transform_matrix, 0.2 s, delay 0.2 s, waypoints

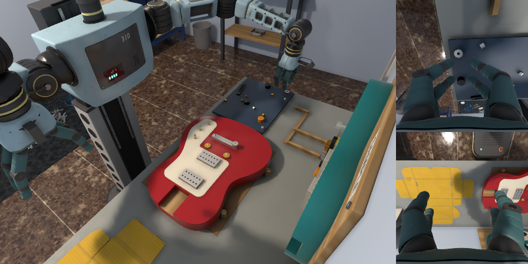R 354 -359 321, 0 0 -100, 0 100 0, 112, tips 19 -66 131, 19 66 131, -19 66 131, -19 -66 131. L 488 485 62, -9 -1 -100, -6 -100 1, 28, tips 18 22 131, 19 -22 131, -19 -21 131, -19 21 131. Base. Camera 776 -415 684, -47 53 -71, 80 60 -7
right matrix: -1.000 0.000 -0.001 0.354 0.000 1.000 0.001 -0.359 0.001 0.001 -1.000 0.321; gripper: 0.112; thumb: 0.019 -0.066 0.131; index: 0.019 0.066 0.131; middle: -0.019 0.066 0.131; ring: -0.019 -0.066 0.131
left matrix: 0.994 -0.057 -0.091 0.488 -0.058 -0.998 -0.007 0.485 -0.090 0.012 -0.996 0.062; gripper: 0.028; thumb: 0.018 0.022 0.131; index: 0.019 -0.022 0.131; middle: -0.019 -0.021 0.131; ring: -0.019 0.021 0.131
base: 0.000 0.000 0.000

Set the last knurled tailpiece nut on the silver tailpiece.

right matrix: -1.000 0.000 -0.001 0.354 0.000 1.000 0.001 -0.361 0.001 0.001 -1.000 0.321
left matrix: 0.996 -0.009 -0.091 0.489 -0.009 -1.000 -0.005 0.492 -0.091 0.006 -0.996 0.054; ring: -0.019 0.022 0.131
base: 0.001 0.000 0.000
